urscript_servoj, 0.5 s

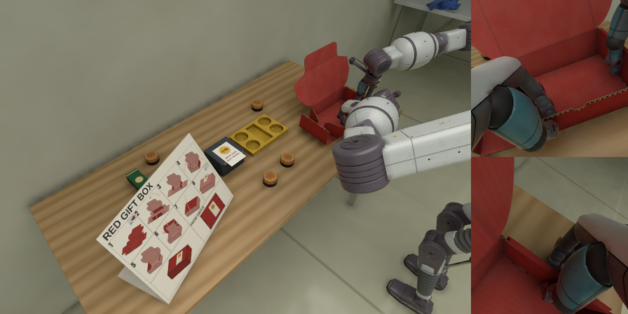R joints 80 36 -80 103 53 -101 155, 655 -115 813, 6 33 -94, 4 -94 -33, 7, tips 21 45 151, 30 73 153, 6 71 152. L joints 84 51 -97 124 21 -59 96, 585 65 839, 1 -26 -96, -100 3 -2, 0, tips 22 -51 151, 30 -68 153, 6 -70 153. Torso joints 497. Base. Camera 188 1099 1697, 52 -46 -72, -69 -72 -4
servoj([1.3909, 0.6305, -1.4046, 1.7953, 0.9176, -1.7633, 2.6971]) # right
rq_move(241) # right
set_thumb([0.021, 0.045, 0.151]) # right
set_index([0.030, 0.073, 0.153]) # right
set_middle([0.006, 0.071, 0.152]) # right
servoj([1.4699, 0.8864, -1.6864, 2.1672, 0.3659, -1.0358, 1.6707]) # left
rq_move(255) # left
set_thumb([0.022, -0.051, 0.151]) # left
set_index([0.030, -0.068, 0.153]) # left
set_middle([0.006, -0.070, 0.153]) # left
set_torso([0.497])
set_base([0.000, 0.000, 0.0000])

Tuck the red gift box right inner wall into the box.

servoj([1.4268, 0.5380, -1.4908, 1.7337, 0.8539, -1.9019, 2.7355]) # right
rq_move(255) # right
set_thumb([0.022, 0.055, 0.149]) # right
set_index([0.029, 0.063, 0.149]) # right
set_middle([0.006, 0.068, 0.150]) # right
servoj([1.4642, 0.8838, -1.6928, 2.1557, 0.3702, -1.0334, 1.6687]) # left
set_thumb([0.025, -0.077, 0.139]) # left
set_index([0.029, -0.050, 0.145]) # left
set_middle([0.006, -0.062, 0.150]) # left
set_torso([0.496])
set_base([0.000, 0.000, 0.0007])
